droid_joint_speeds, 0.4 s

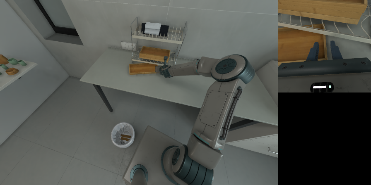R joints 2 51 43 101 33 -26 120, 678 353 842, 70 46 -54, 55 -84 0, 30. Torso joints 412. Base. Head 29 55. Camera -13 185 1413, 50 28 -82, 48 -88 0

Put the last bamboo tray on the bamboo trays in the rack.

[0.02, 0.03, 0.02, 0.00, -0.04, 0.00, 0.00, 0.73, 0.000, 0.000, 0.000, 0.000, 0.00, 0.00]
